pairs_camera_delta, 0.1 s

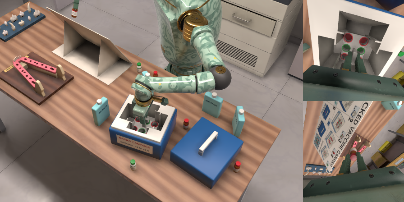R -340 -432 1507, -28 80 53, 17 58 -80, 19. L -32 79 1410, -1 65 76, -36 70 -61, 12. Base. Camera 1215, 0 -66 -75

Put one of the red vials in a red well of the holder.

R: position x=+0 y=+0 z=+0 grip=-6 | L: position x=+0 y=+0 z=+1 rotation rx=+0.1 ry=+0.0 rz=+0.0 grip=+14 | base forward=+0 left=+0 turn_left=+0.0
